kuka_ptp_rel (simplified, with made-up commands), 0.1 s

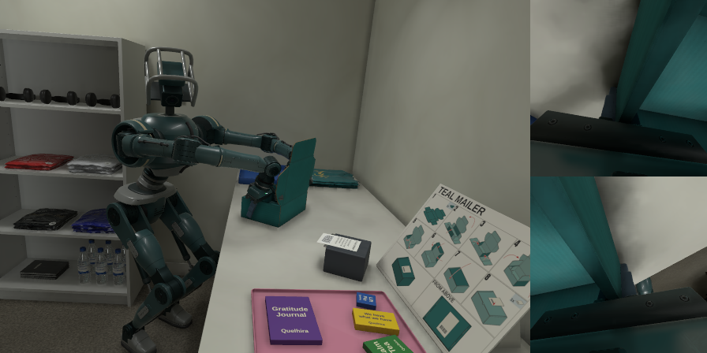R joints 95 10 -106 65 -63 91 -127, 482 -43 26, -33 0 -94, -2 -100 1, 9. L joints 84 34 -86 77 96 -102 43, 491 197 22, -29 1 -96, -3 -100 0, 10. Torso joints 258. Base. Camera 1107 -1132 502, -45 86 -25, 87 48 7

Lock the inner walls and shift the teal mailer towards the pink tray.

R: PTP_REL {A1 0.39, A2 -0.10, A3 0.32, A4 -0.28, A5 0.24, A6 0.65, A7 0.00}
R: GRIP(5.5)
L: PTP_REL {A1 0.38, A2 -0.01, A3 0.33, A4 -0.13, A5 0.23, A6 -0.64, A7 -0.01}
L: GRIP(6.2)
